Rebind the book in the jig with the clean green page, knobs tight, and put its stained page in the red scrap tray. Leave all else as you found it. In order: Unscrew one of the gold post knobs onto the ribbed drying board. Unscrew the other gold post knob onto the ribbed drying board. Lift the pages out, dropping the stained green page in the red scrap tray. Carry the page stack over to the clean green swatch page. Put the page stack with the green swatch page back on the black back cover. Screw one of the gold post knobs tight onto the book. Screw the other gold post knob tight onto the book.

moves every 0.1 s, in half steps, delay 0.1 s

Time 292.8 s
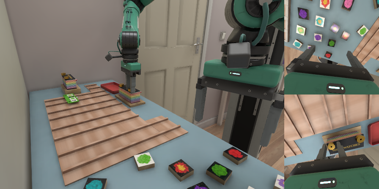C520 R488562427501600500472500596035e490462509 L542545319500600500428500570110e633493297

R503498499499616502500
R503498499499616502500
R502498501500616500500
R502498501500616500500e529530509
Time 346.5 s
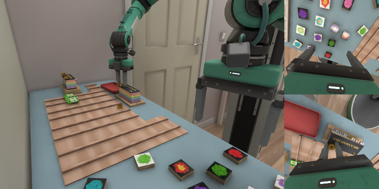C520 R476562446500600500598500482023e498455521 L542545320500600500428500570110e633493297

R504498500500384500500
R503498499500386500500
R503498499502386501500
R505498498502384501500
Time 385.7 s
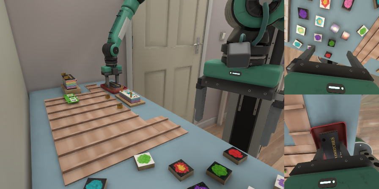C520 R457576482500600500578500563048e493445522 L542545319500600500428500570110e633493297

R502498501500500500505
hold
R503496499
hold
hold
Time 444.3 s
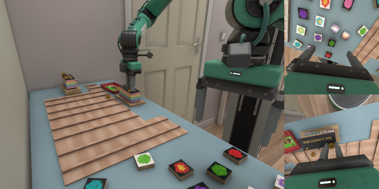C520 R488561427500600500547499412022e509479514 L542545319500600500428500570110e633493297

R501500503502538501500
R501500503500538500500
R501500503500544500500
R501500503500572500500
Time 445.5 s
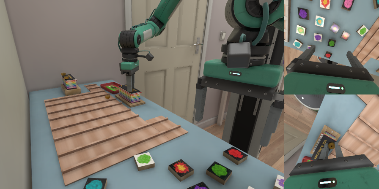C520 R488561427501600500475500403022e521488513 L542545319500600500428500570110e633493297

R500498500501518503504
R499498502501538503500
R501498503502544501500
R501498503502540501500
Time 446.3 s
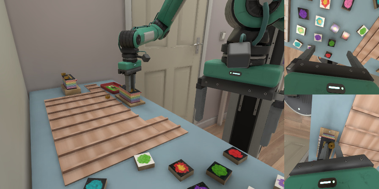C520 R488561427500600500447500415022e526493511 L542545319500600500428500570110e633493297

hold
R504498500500504500500
hold
hold
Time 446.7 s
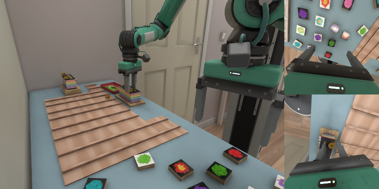C520 R488561427500600500446500416038e527493511 L542545319500600500428500570110e633493297

R502492501
R502484501
R502478501
R499478502
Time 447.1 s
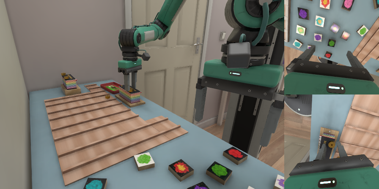C520 R488558427500600500446500416038e527493511 L542545319500600500428500570110e633493297

R486484507
R473490513500496500500
R458494519500472500500
R449496525500444500500
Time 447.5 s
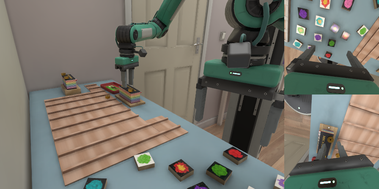C520 R482556430500600500454500411038e522489513 L542545319500600500428500570110e633493297

R453496524500418500500
R459498520500398500500
R465498518500390500500
R465498518500390500500
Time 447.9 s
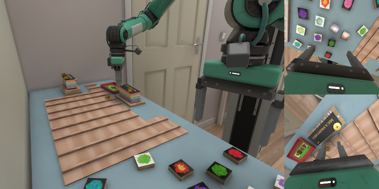C520 R472556434500600500523500403038e508475516 L542545320500600500428500570110e633493297

R462498519500390500500
R462498519500388500500
R464498520500388500500
R466500519502390501500
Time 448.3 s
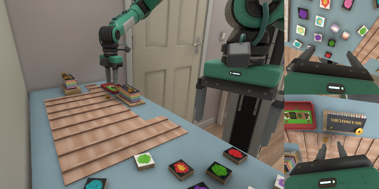C520 R463557439500600500588500452038e498463517 L542545319500600500428500570110e633493297

R471512514502390501500
R478528513500392500500
R488548508500402500500
R498556504500418500500
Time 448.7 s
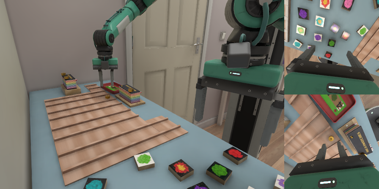C520 R458563441501600500596500528038e494462514 L542545319500600500428500570110e633493297

R503546499500442500500
R503530499499464502500
R503512499499482502500
R504502500
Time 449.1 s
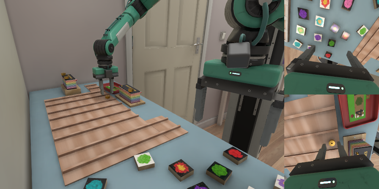C520 R458571441500600499582500557038e495466511 L542545319500600500428500570110e633493297

hold
hold
R502506501500494500500
R504516502500486500500
R504520502500484500500
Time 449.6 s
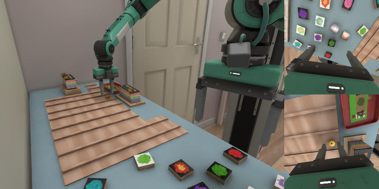C520 R458572441501600499580500560038e495467511 L542545319500600500428500570110e633493297

R502516501500486500500
R502508501500492500500
R503502499
hold
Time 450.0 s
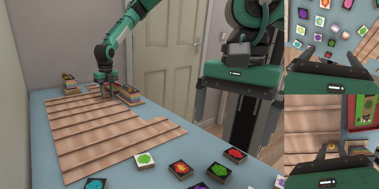C520 R458575442501600499575500566038e495469510 L542545319500600500428500570110e633493297

hold
R502496501501500503482
hold
R504498502500500500500
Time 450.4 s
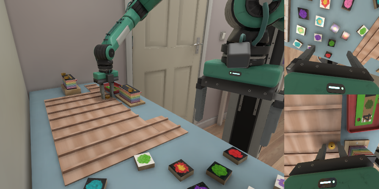C520 R458575441500600500575500566023e495469510 L542545319500600500428500570110e633493297

hold
R502496501
R503486499500498500500
R503472499500490500500
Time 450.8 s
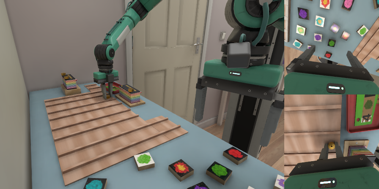C520 R458575442500600500575500566022e495468510 L542545319500600500428500570110e633493297

R503458499500466500500
R502448501500438500500
R502442501500418500500
R506440500500408500500
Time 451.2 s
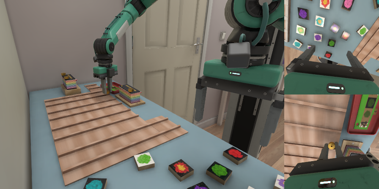C520 R458566442500600500548500587022e491458512 L542545319500600500428500570110e633493297

R519448506500402500500
R536462512500402500500
R555480520500402500500
R569496526502406501500
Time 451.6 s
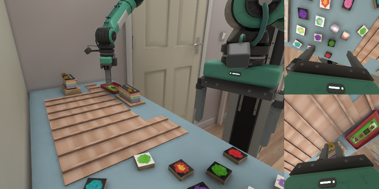C520 R463556443500600500478500598022e488446516 L542545319500600500428500570110e633493297

R567502525502418501500
R555502520500434500500
R538502513501454498500
R525500508501472498500
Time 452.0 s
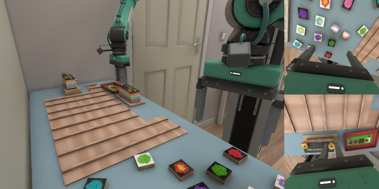C520 R476557449500600500428500570022e488441518 L542545319500600500428500570110e633493297

R511498505500488500500
R506498502500496500500
hold
hold
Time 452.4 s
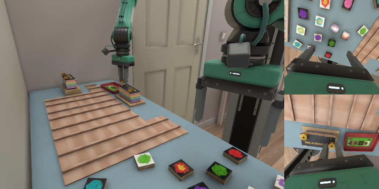C520 R478557449501600501422500563022e488441518 L542545319500600500428500570110e633493297

R498498495
R494498489
R492498488
R495498491
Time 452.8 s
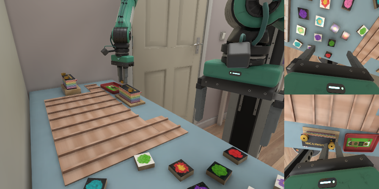C520 R477557448501600500422500563022e488442517 L542545319500600500428500570110e633493297

R500502496
R501504498
R502504501
R504504502
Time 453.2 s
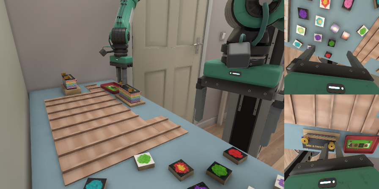C520 R476558447501600501422500563022e489444517 L542545319500600500428500570110e633493297

R504506500
R503506499
R502506501
R502504501
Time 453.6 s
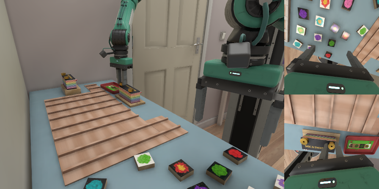C520 R476560447501600501422500563022e489445517 L542545319500600500428500570110e633493297

hold
R504500502
hold
hold
R504500500500548500500
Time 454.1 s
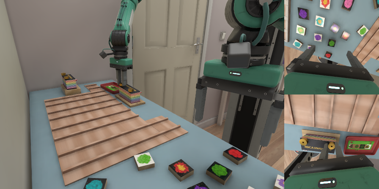C520 R476560447501600500422500563022e489446517 L542545319500600500428500570110e633493297

R504500500499598502500
R504500500499616502500
R503500499500618500500
R503500499498618499500e514518508
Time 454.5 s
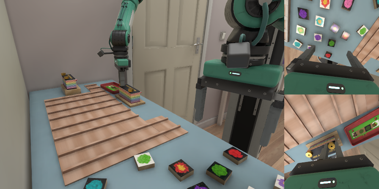C520 R476561447501600500490500599022e490447517 L542545320500600500428500570110e633493297

R503500499497620501500
R502500501500616500500
R502500501500618500500
R502500501500618500500
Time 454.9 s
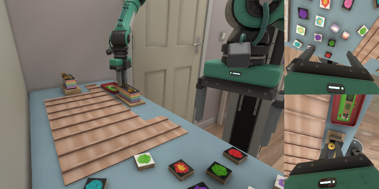C520 R476561447500600500571500570022e493450519 L542545319500600500428500570110e633493297

R502500501500618500500
R502500501497618501500
R503500499497618501500
R502500501500618500500
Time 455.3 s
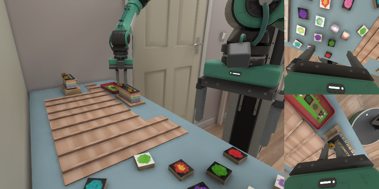C520 R476561447500600499599500489022e496453521 L542545319500600500428500570110e633493297

R502500501500618500500e531538508
R500500500499616502500
R502500501499618502500
R500500500499616502500
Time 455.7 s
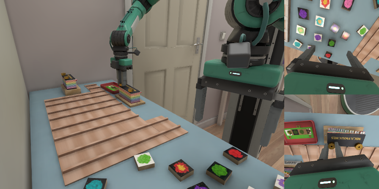C520 R476561447500600500555500417022e503460523 L542545319500600500428500570110e633493297

R500500500499618502500
R502500501497618501500
R502502501499618502500
R502502501500618500500
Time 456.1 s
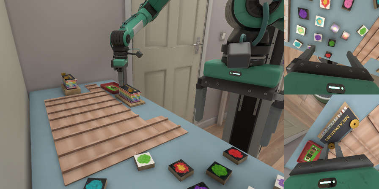C520 R476561446500600500470500405022e515472524 L542545319500600500428500570110e633493297

R501502503499616502500
R501502503499616502500
R501502503500610500500e563566472
R502502501500570500500
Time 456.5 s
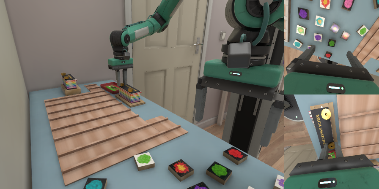C520 R475561446500600500408501461022e529487520 L542545319500600500428500570110e633493297

hold
hold
hold
R502498501500500500500
hold
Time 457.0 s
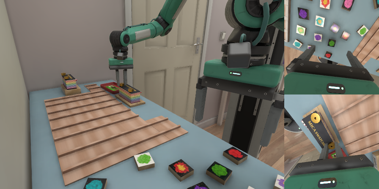C520 R475561446500600500404501471022e531488518 L542545319500600500428500570110e633493297

hold
hold
R502498501500500500500
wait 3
R502500501499450502513
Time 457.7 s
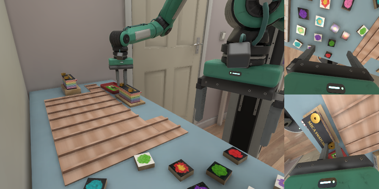C520 R475561446501600500404501472022e531489518 L542545319500600500428500570110e633493297

R502500501499400502500
R502500501500384500500
R502498501500384500500
R503496499500384500500e429432510
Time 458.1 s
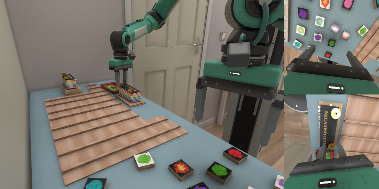C520 R475561446499600500454500411035e518476523 L542545320500600500428500570110e633493297

R503496499502384501500
R503496499500386500500
R503496499501384498500
R504498502501384498500
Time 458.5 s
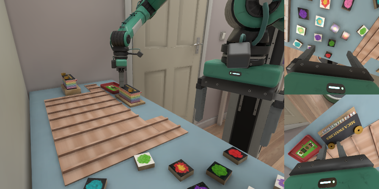C520 R475561446500600500538500408035e505462523 L542545319500600500428500570110e633493297

R502498501500384500500
R502496501500386500500
R503496499502386501500
R504496500502384501500
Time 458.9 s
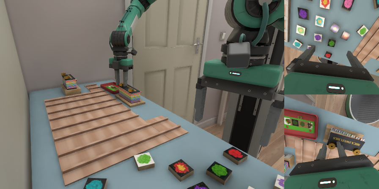C520 R475561447500600500595500470035e497454521 L542545319500600500428500570110e633493297

R504496500500386500500
R502498501500384500500
R502498501500386500500
R504498500502386501500
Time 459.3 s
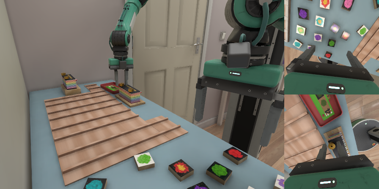C520 R476561447500600499585500553035e493450519 L542545319500600500428500570110e633493297

R504496500502384501500
R503496499500384500500
R502498501500386500500
R504498502502384501500
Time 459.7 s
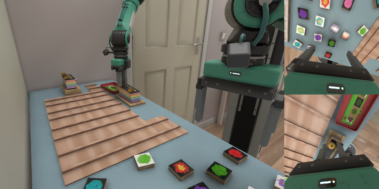C520 R476561447501600500513500599035e491447518 L542545319500600500428500570110e633493297

R504496502502384501500
R502496501500386500500
R502498501500394500500
R503498499500432500500
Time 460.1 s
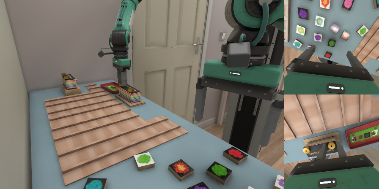C520 R476561447500600500435500576035e489445517 L542545319500600500428500570110e633493297

R503498499500476500500
R504498502
hold
R502498501500508500485
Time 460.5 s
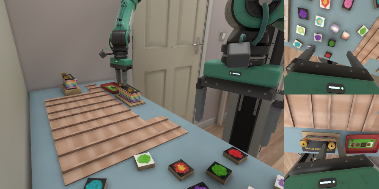C520 R476560447501600500427500568035e489445517 L542545319500600500428500570110e633493297

R503498499500548500500
R504498500500592500500
R503498499500612500500e512514507
R503498499500616500500
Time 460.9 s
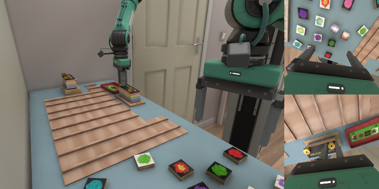C520 R476561447501600500475500597023e490447517 L542545319500600500428500570110e633493297

R502498501499616502500
R502498501499616502500
R502498501500614500500
R503498499500616500500
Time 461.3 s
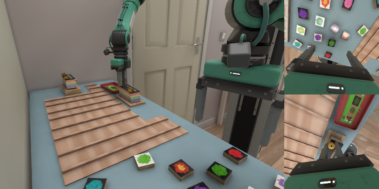C520 R476561447501600500558500581023e492449519 L542545319500600500428500570110e633492297

R503498499499616502500
R502498501497616501500
R502498501497614501500
R502500501500618500500
